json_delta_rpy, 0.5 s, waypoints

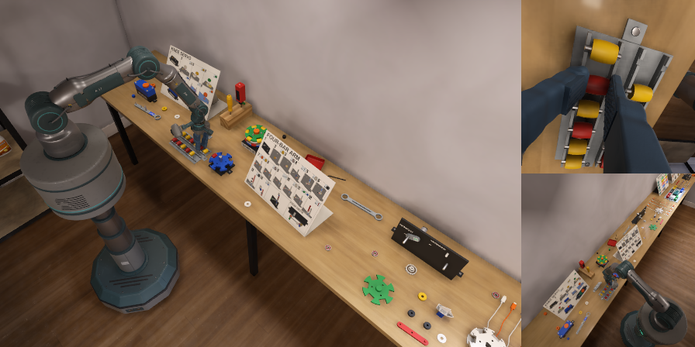R 252 -515 851, -10 14 -99, -58 80 17, 23. Base. Camera -1134 -637 2235, 64 -10 -77, -16 -99 -1

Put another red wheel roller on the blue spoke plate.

{"arm": {"position": {"x": -56.6, "y": -24.3, "z": 56.8}, "rotation": {"roll": -0.2, "pitch": -0.1, "yaw": -19.4}, "grip": 0.16}, "base": {"forward": 0.1, "left": 0.1, "turn_left": 0.0}}
